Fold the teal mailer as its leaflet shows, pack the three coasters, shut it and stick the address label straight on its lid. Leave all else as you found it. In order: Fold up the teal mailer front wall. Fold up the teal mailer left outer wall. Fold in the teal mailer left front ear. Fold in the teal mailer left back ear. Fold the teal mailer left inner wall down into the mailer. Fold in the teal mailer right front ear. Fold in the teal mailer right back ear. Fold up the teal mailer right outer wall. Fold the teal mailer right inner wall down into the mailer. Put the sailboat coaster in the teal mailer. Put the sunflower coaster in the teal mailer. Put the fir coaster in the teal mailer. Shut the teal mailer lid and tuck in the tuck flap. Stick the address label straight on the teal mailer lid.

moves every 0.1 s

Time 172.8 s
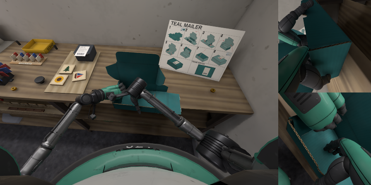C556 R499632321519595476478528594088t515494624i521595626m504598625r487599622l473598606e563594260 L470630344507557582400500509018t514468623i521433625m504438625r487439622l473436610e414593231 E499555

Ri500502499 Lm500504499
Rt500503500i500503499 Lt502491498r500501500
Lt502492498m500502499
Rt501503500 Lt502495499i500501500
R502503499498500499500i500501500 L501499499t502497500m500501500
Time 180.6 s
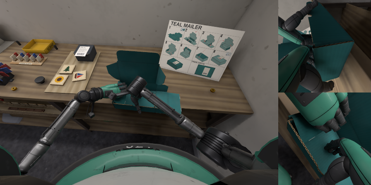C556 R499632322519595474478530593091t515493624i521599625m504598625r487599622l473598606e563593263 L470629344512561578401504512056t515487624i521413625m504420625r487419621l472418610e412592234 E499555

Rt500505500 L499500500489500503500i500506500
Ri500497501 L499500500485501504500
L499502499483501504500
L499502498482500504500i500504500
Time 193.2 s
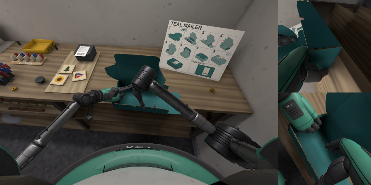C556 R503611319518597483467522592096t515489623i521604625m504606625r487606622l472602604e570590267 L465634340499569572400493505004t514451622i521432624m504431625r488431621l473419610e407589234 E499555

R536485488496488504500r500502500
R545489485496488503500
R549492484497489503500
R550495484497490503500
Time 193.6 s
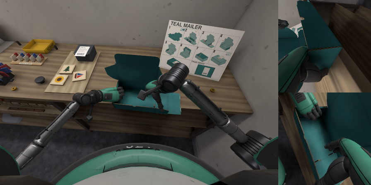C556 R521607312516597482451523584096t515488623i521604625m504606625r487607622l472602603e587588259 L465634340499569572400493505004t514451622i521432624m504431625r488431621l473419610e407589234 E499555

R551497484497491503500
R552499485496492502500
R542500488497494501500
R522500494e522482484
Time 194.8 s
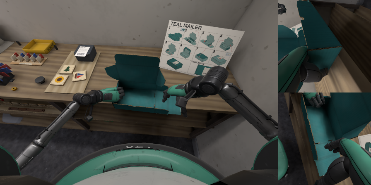C556 R540606305515597480442525578096t515488623i521604625m504606625r487607622l472602603e608577244 L465634340499569572400493505004t514451622i521432624m504431625r488431621l473419610e407589234 E499555

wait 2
Rt504502501i500504499
Rt529518502i501509496m500507499r500502499
Rt554549492i503524487m500518496r499512496l498505497
Rt555577472i504530480m500534487r498520491l494509494
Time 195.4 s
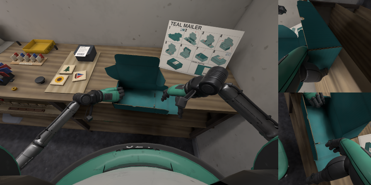C556 R540606305515597480442525578094t545506625i522614620m504614624r487611620l472603603e608577244 L465634340499569572400493505004t514451622i521432624m504431625r488431621l473419610e407589234 E499555

Rt523589455i504526480m501533484r496532480l491515489
Rt490570459m501526483r496524482l490517484
Rm501513489
Rt484515492i501504495m500507493r499506493
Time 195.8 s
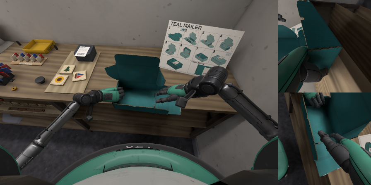C556 R540606305515597480442525578033t564598578i526640601m505650605r483641601l462619590e608577244 L465634340499569572400493505004t514451622i521432624m504431625r488431621l473419610e407589234 E499555

Rt492505498
R491504504501502501500t495503499r500502498
R473511507504508502500i500501499
R459516510507513503500
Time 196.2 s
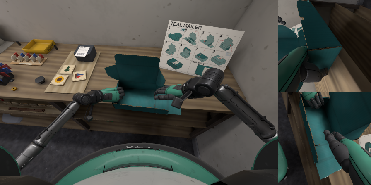C556 R535608306513598482446522581030t556603575i527643597m504653602r482645597l461620589e605580245 L465634340499569573400493505004t514451622i521432624m504431625r488431621l473419610e407589234 E499555

R458517511509516504500t499501499
R466516511510516504500
R475514509510516504500
R483511509510516504500
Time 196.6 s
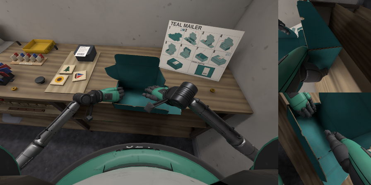C556 R521614310505600493464508593029t555604574i527643597m504653602r483645597l461620588e594589244 L465634340499569572400493505004t514451622i521432624m504431625r488431621l473419610e407589234 E499555

R490508508509516504500
R497505508508514503500
R507503508505510502500
R516502508503505501500
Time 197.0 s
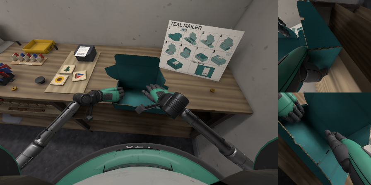C556 R520616313500600504483496598029t555604574i527643597m504653602r483645597l461620588e591591239 L465634340499569572400493505004t514451622i521432624m504431625r488431621l473419610e407589234 E499555

R522501506
R523501505
R523501508
R522501514
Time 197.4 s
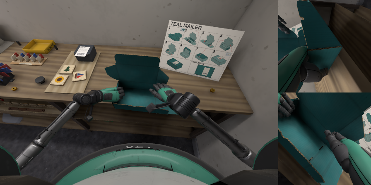C556 R529616315499600505484495599029t555604574i527643597m504653602r484645598l461620588e598587236 L465634340499569572400493505004t514451622i521432624m504431625r488431621l473419610e407589234 E499555

R519501519r498500500
R515500523
R511500525
R508501527m498501499
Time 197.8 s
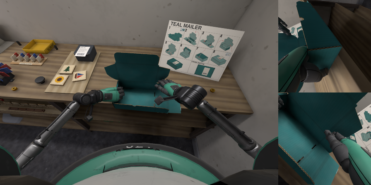C556 R535616323499600505484495599029t555604574i527643597m506652603r482644598l461620588e600585239 L465634340498569572400493505004t514451622i521432624m504431625r488431621l473419610e407589234 E499555

R504501528
R501501523m498502498r501500500
R499500513
hold
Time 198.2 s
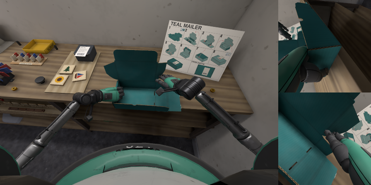C556 R537616331499600505484495599029t555604574i527642598m504654601r482644598l461621588e599586244 L464634340498570572400492504004t515451622i521432624m504432625r488432621l473419610e407589234 E499555

Ri500502498m501499501
R500501502
R500501505
R500500510499498500500i499502497
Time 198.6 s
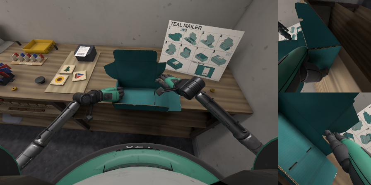C556 R537616331499600505484495599029t555604574i527643598m504653602r483644598l461621588e599586244 L464634340498569572400492504004t515451622i521432624m504432625r488432621l473419610e407589234 E499555

R500500513499497500500
R501500515500496500500
R501500515500496500500
R501499515500496500500i501501499
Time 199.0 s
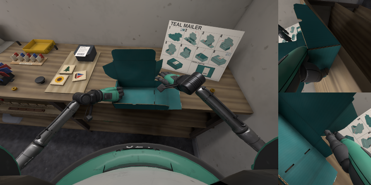C556 R537616336499600505479495598029t555604574i525643597m504653602r483644598l461621588e599585247 L464634340498569572400492504004t515451622i521432624m504432625r488433621l473419610e407589234 E499555

R503500508499496500500i501501499
R509500493499495500500 Lr500502500
R516501479499493500500i502502498
R521501471499489500500
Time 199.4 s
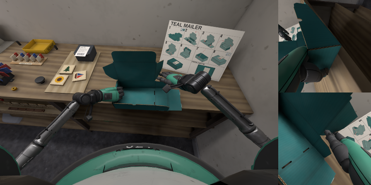C556 R541616333499600505472495596029t555604574i526643597m504653602r483644598l461621588e604581245 L464634340498569572400493505004t515451622i521432624m504432625r488433621l473419610e407589234 E499555

R523501469499486500500e540463475
R524501468499483500500
R523502469498481500500i500499501
R520502471498480500500
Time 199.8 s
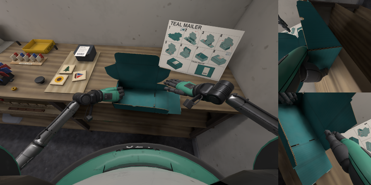C556 R550616320498600504450496587030t555604574i527644596m505653602r483644598l461621588e620563235 L465634340499569572400493505004t514451622i521432624m504432625r488432621l473419610e407589234 E499555

R515502475499482500500i499499501
R511503479499484500500e519444503
R509503482499486500500e511455505
R505503489499490500500e506472504
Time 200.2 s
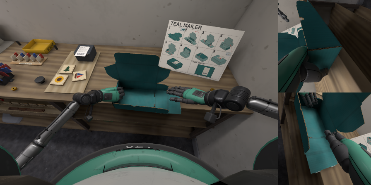C556 R555616310498600503431496572029t555604574i527643597m505653602r483644598l461621588e628540235 L465634340499569573400493505004t514451622i521432624m504432625r488432621l473419610e407589234 E499555

R501502495499495500500e502489502
hold
hold
R499504486501494501500e496516475
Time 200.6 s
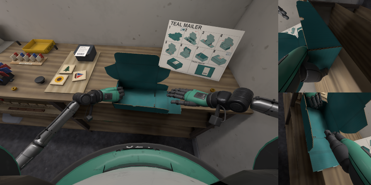C556 R556617308497600502428497569029t555604574i527643597m505653602r483644598l461621588e629537236 L465634340499569572400493505004t514451622i521432624m504431625r488432621l473419610e407589234 E499555

R500509469501488502500e491529451
R499513458501486502500e484533440
R495516459502488502500e479530444
R487520464500495500500e478525456
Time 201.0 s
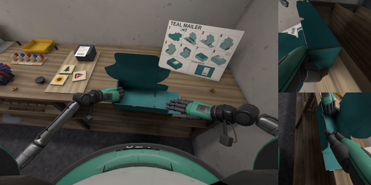C556 R555621294494600504417492556029t555604574i526643597m505653602r483644598l461621588e623550214 L465634340499569573400493505004t514451622i521432624m504431625r488432621l473419610e407589234 E499555

R480525470497506497500e477525467
R478521483495513494500e476530478
R482515497494515493500
R488508509492513492500
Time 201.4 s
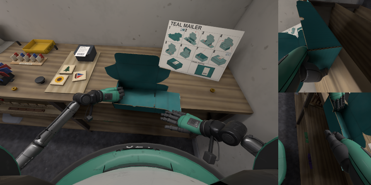C556 R548630285500600499426501567029t555604574i526643597m505653602r483644598l461621588e613562204 L465634340499569573400493505004t514451622i521432624m504431625r488432621l473419610e407589234 E499555

R492503516491509491500
R494497524490503489500
R497491533489497488500
R498489538489491490500r499501499
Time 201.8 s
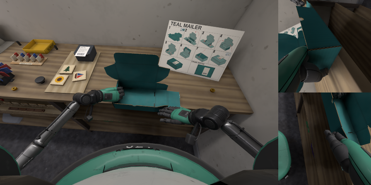C556 R546629293515598485432521570029t555604574i526643597m505653602r484644599l461621588e608576219 L465634340498569573400492505004t514451622i521432624m504432625r488432621l473419610e407589234 E499555

R498490538489487493500
R496492536490484496500
R494493534491484497500m498503497
R489494533492483497500i500501499
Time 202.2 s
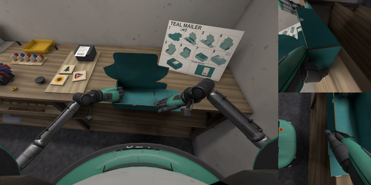C556 R546626306527593476422536551025t555604574i527639602m505651605r482645597l461621588e603582242 L464634340497569572400492504004t515451622i521433624m504432625r488433621l473419610e407589234 E499555

R484494533492483497500i500505495
R479494530492483498500i501509491m500503496
R477495525493483498500m500501498
R478497514495484499500i502504495m501500500
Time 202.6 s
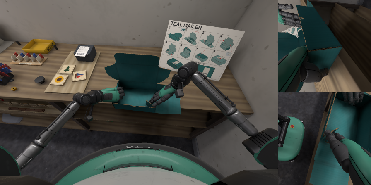C556 R540623316538589473415544527030t555604574i526644597m504654601r482645597l461621588e593583261 L465634340499569572400493505004t514451622i521432624m504432625r488432621l473419610e407589234 E499555

R480499502497485500500i502503496
R486500496498490500500
R493500498i502501499
hold
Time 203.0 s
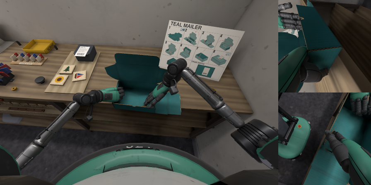C556 R534623316542587476412546513031t555604574i527646593m505654602r482645597l461621588e588584266 L465634340499569573400493505004t514451622i521432624m504432625r488432621l473419610e407589234 E499555

hold
R502499502
R514487505504503502500
R528475508508506504500
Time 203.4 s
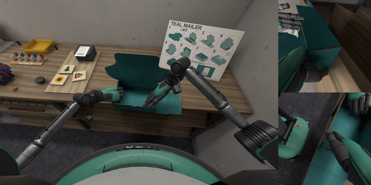C556 R538619317540589478412544517031t555604574i528646594m505654602r482645597l461621588e590583265 L465634340499569573400493505004t514451622i521432624m504432625r488432621l473419610e407589234 E499555

R540469507510508504500
R544472505508509502500i499499501
R543482506507510500500
R540493510505512499500i499499502
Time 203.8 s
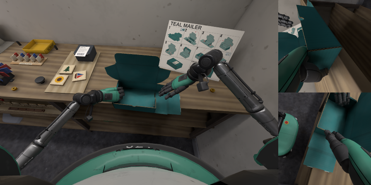C556 R555609320534593485414538534030t555604574i527645595m505654602r482645597l461621588e603577257 L465634340499569573400493505004t514451622i521432624m504432625r488432621l473419610e407589234 E499555

R536507516502515499500i499498502
R532518522500517500500
R522526531500518500500i500499501
R510527537501517500500
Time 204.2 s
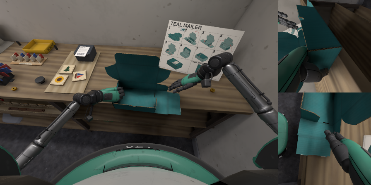C556 R566617329530593478424537554029t555604574i527643597m505654602r482645597l461621588e606576254 L465634340499569573400493505004t514451622i521432624m504432625r488432621l473419610e407589234 E499555

R494523536501514500500
R480518530501511500500
R470510519501504500500
R466507504500497499500
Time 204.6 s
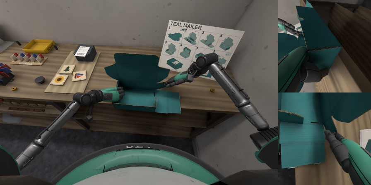C556 R559623339526593475432536564028t555604574i527643598m499652603r482645597l461621588e598580261 L464634340498569572400492505004t515451622i521432624m504432625r488432621l473419610e407589234 E499555

R476504489500489500500m502499500
R485507475499482500500m509500500
R491507474499479499500m508501499
R489505480499480499500m504501498
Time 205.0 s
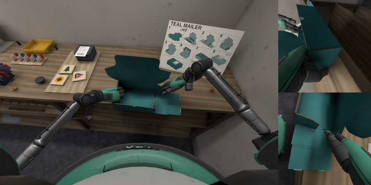C556 R554624330531593482420536547029t555604574i527643597m503653603r482645597l461621587e599580259 L465634340499569572400493505004t514451622i521432624m504431625r488431621l473419610e407589234 E499555

R479504484498483498500m504502498
R468503484497487497500
R460502486497495496500i498499501m510504496
R458501491497503496500m514509492
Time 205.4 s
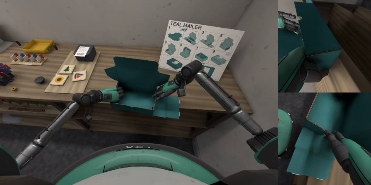C556 R544625325537591484418541541024t555604574i528647592m493639614r479639603l461621587e596582259 L464635340498569572400492505004t514452623i521433624m504432625r488432621l473419610e406589234 E499555

R460500496499508497500i496497504m515513488
R464500499501510496500i498494508m516516486r503505495
R469500502503510496500i500492510m515518483r504509492l499502498 Lr500503499
R474500503503508497500i501491512m514519481r504511490
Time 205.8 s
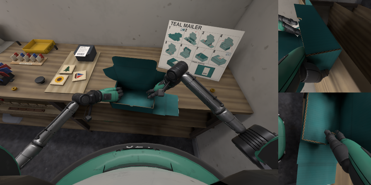C556 R535625325539589478432544559025t555604574i522650587m502638616r480634608l460622586e589585263 L463635340497569573400491505004t514454623i521435624m504435624r488434621l473419610e406588234 E499555

R481501502502502498500i502490514m514521478r504513487 Lr500503500
R488498500500496500500i503488515m513521476r505514485
R498485494497489504500i503488516m512522474r506515484l500501498
R507471488495484508500i505487516m510524471r506515483l500500499 Lt505469483r499500500
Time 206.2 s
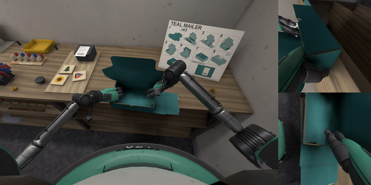C556 R534621323538589476433545559025t555604574i522649589m508640616r482637606l460623585e588586263 L463635340497568573400491504004t514455623i521436623m504435624r488435621l473419610e407589233 E499555

R515468482498485512500i506489514m508525467r505516482
R522474477503491514500i506488515m508524467r504514482 Li500507498r500499500
R529481471507498515500i506486516m507523468r503512483e540490448
R536487468508504514500i501499501m495505493r498502497e541485434 Lr501503499
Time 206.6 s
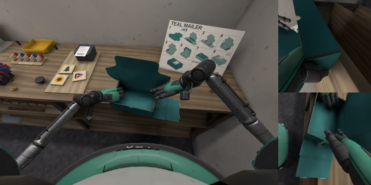C556 R544612313524596484422529556031t555604574i530637604m516665584r487651590l460623585e601582251 L465635340499568573400492506004t513453623i521435623m504433624r488432622l473419610e407589233 E499555

R535495469509506513500i498504495m492495509r496498503e535480427
R531500472509506512500i497506493m491492514r496496505e517484422
R529510474509507512500m493493511r498497504e494493417
R529518474510508512500m496494508e479494415
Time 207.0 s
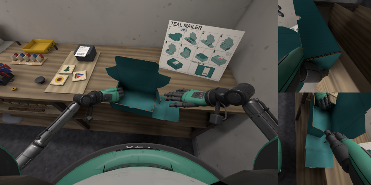C556 R555614302505600496424506565031t555604574i527643597m505657597r483645597l460623585e608577220 L465635340499568574401492506004t513453623i521435623m504433624r488432621l473419610e407589233 E499555

R530528474510508511500e473489422
R528532476510507510500e471486436
R519524485506505506500
R508511494
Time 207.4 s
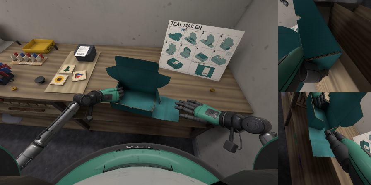C556 R564623294492599507430490571029t555604574i527643597m505654601r483645597l460623585e597572194 L464635340499568574401492506004t513453623i521434623m504433624r488432621l473419610e407589234 E499555

hold
R500500502
R500500502500500500500 Lt507471484m500507498
hold
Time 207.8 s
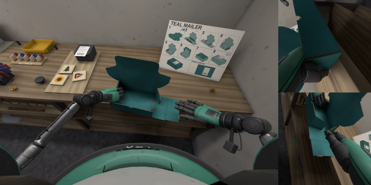C556 R564624294493599507430490571029t555604574i527643597m505654601r483645597l460623585e597572193 L465635340499568574401492506004t513453623i521435623m504433624r488432621l473419610e407589233 E499555

R498498503498499498500
R496493507493496493500
R493491513490494489500
R491493518488493488500
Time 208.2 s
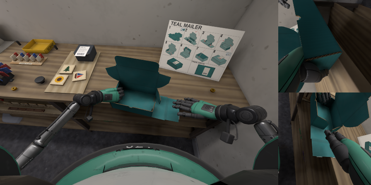C556 R563621297503600498426504567029t555604574i527643597m505654601r483645597l460623585e603573201 L465635340499568574401492506004t513453623i521435623m504433624r488432621l473419610e407589234 E499555

R490497522488493487500
R490500526489493487500
R489505530490492487500
R486510534491491488500
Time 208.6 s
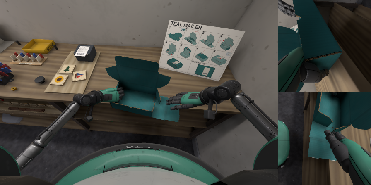C556 R559622307523596483422529556029t555604574i527643597m505654601r483645597l460623585e610576228 L464635340499568574401492506004t513453623i521434623m504433624r488432621l473419610e407589233 E499555

R481510533493490490500
R475507525496491494500
R469504515499493497500
R462503508499495498500
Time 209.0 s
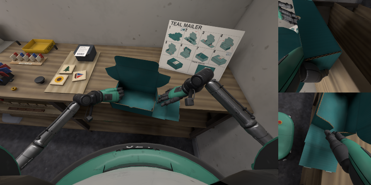C556 R549625315534592481420539545029t555604574i528643597m504653602r483645597l460623585e602582248 L464635340498568574401491505004t514453623i521435623m504433624r488432621l473419610e407589233 E499555

R460501505499499498500
R461500503499506497500i499499501
R467499502500511497500
R473498503502514496500i500501500r500501499
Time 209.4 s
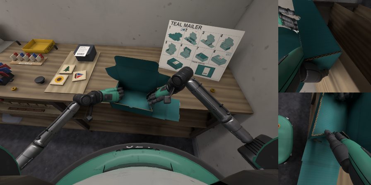C556 R535625316536590476426543552028t555604574i526642598m504653602r483644599l460623585e592587255 L464635340498568574401492506004t514453623i521434623m504433624r488432621l473419610e407589233 E499555

R478498506504515495500r500500499
R482500507504515495500r500501498
R488500508503511496500
R495501510502503498500l500501500 L502508499502498499500
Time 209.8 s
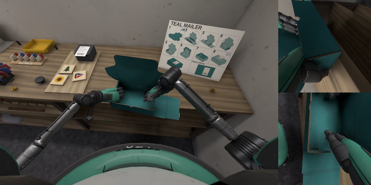C556 R528625318537589474440544566029t555604574i527644597m504653602r483645598l461622586e584590258 L464635340498568574400491505004t514453623i521435623m504433624r488433621l473419610e407589233 E499555

R501500512501497500500r499501498 L502508499502496499500
R503500513500494500500 L503508499502495500500
R504500513500494500500r499500500 L503508498501496500500
R504500513500495500500r499501499 L503508498501496499500
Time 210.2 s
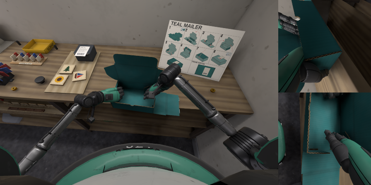C556 R529625323539589477435544562029t555604574i527644597m504653602r482645597l461622587e584589261 L464635340492568573400491497004t514453623i521435623m504433624r488433621l473419610e410590231 E499555

R504500513500495500500r499501500l499501498 L503508498502495499500
R503500513500495500500r500499501 L503508498502495500500
R505494508499494502500r500499501l498501498 L504508498502496500500
R510482500497492505500
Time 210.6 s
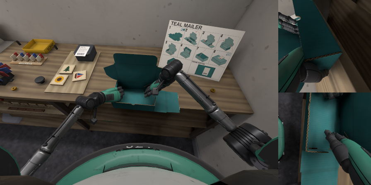C556 R531623326540589479430544556029t555604574i527644597m504653602r483644598l461621588e584587264 L464635340488568573401492491004t513453623i521435623m504433624r488432621l473419610e414592229 E499555

R516473491497491507500l498503496
R521473484499493509500r499501500
R527478478501498511500l500502497e529497468
R535483471504503512500r499500500e535496450
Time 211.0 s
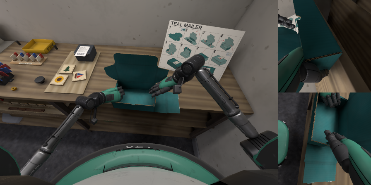C556 R540613319528594482420533550029t555604574i527644597m504653602r482645598l460622587e593585258 L464635340488568573401492491004t513453623i521435623m504433624r488432621l473419610e414592229 E499555

R539489467507507513500r500499500e538491434
R539496466509508513500e534485423
R536504468509508513500r501499500e522483418
R533513470510508513500r500503496e505484415
